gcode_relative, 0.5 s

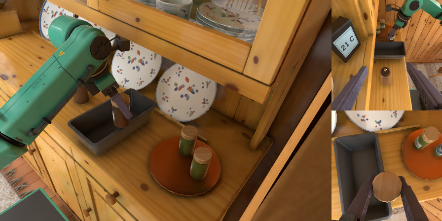R 368 -393 140, 38 -12 -92, -27 -96 1, 45. L 393 -54 366, 0 -75 -66, -100 -6 6, 80. Camera 63 -759 542, 61 45 -65, 65 -76 8

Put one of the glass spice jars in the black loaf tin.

T1 G91 G1 X5.5 Y55.1 Z0.2 A-0.2 B0.4 C7.7 S35.3
T2 G91 G1 X0.1 Y0.4 Z0.0
